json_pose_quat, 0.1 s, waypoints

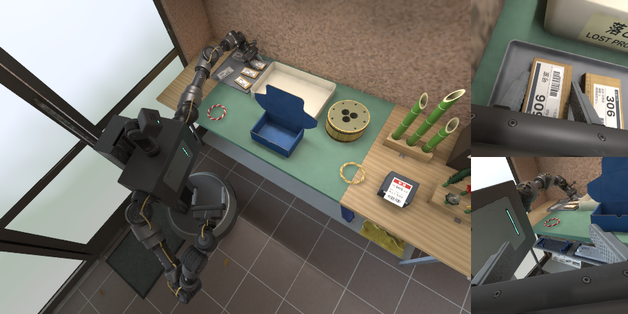R 358 -83 240, -34 94 -7, 94 34 -5, 110. L 283 875 20, 67 -22 -71, -30 -95 1, 57. Base. Camera 737 -322 1217, -29 38 -88, 93 32 -17
{"right": {"position": [0.358, -0.083, 0.240], "rotation": [0.567, -0.434, -0.588, -0.379], "gripper": 0.110}, "left": {"position": [0.283, 0.875, 0.020], "rotation": [0.061, 0.914, -0.138, 0.376], "gripper": 0.057}, "base": [0.000, 0.000, 0.000]}

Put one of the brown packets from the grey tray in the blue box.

{"right": {"rotation": [0.567, -0.434, -0.589, -0.379]}, "left": {"position": [0.283, 0.874, 0.027], "rotation": [0.062, 0.914, -0.139, 0.376], "gripper": 0.054}}
